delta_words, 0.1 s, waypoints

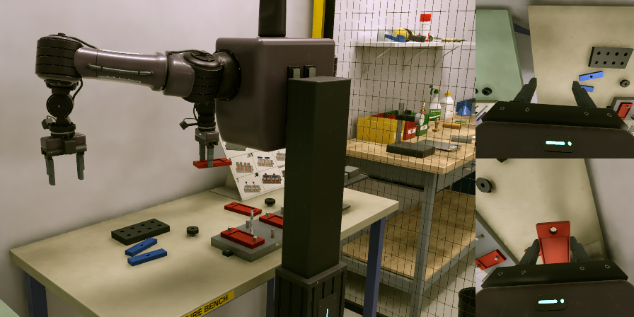R -111 462 1748, -1 100 0, -45 0 89, 59. L -476 398 1307, 1 100 0, 74 0 67, 72. Base. Camera 1500, 0 25 97, 100 -1 0

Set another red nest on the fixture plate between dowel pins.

R right 43 down 4 near 47 cw 22 close 10 L right 0 tipaway 0 B500500500
